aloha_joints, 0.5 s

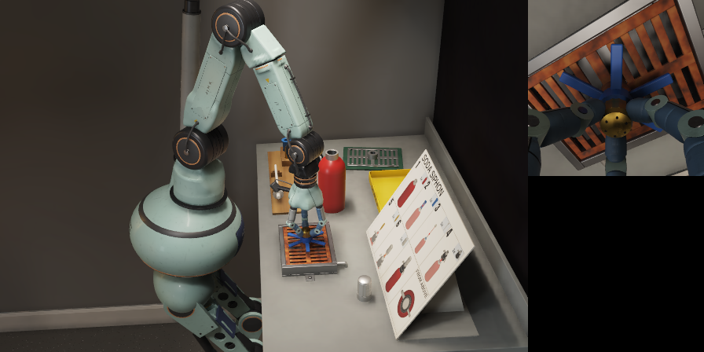R joints 31 9 139 9 26 -70, 252 -159 79, 0 0 -100, 85 53 0, 20, tips 0 -18 146, 16 9 146, -16 9 146. Torso joints 278. Base. Camera 169 -1586 1124, -1 85 -52, 100 -1 -5
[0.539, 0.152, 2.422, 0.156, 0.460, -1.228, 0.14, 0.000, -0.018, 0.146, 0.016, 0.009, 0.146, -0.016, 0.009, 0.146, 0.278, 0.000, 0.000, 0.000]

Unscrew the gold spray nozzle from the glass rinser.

[0.536, 0.152, 2.418, 0.147, 0.465, -2.254, 0.04, 0.000, 0.001, 0.136, -0.007, -0.005, 0.132, 0.007, -0.004, 0.131, 0.278, 0.000, 0.000, 0.000]
